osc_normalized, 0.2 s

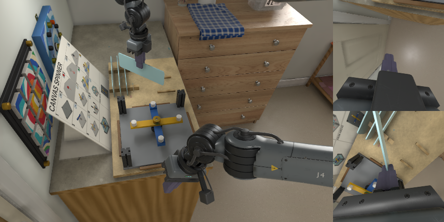R 306 -267 994, 0 0 -100, -68 -74 0, 3. L 294 250 966, 37 0 -93, -93 0 -37, 0. Base. Camera 373 506 1572, -16 -65 -74, -98 19 4

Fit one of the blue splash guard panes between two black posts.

[-0.037, 0.123, 0.050, 0.000, -0.002, 0.225, 1.00, 0.000, 0.000, 0.000, 0.000, 0.000, 0.000, 1.00, 0.000, 0.000, 0.000]
